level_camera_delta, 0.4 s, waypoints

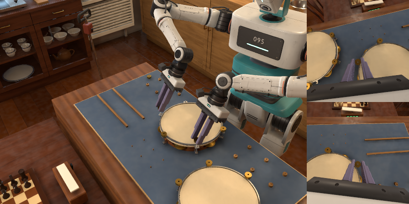R -12 856 1040, -41 90 -17, -38 0 93, 24. L 128 857 837, -39 90 -21, -48 0 88, 24. Base. Camera 953, -3 62 78, 100 5 0

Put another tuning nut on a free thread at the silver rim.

R500505498501500500490 L500504498500500500491 B500500500
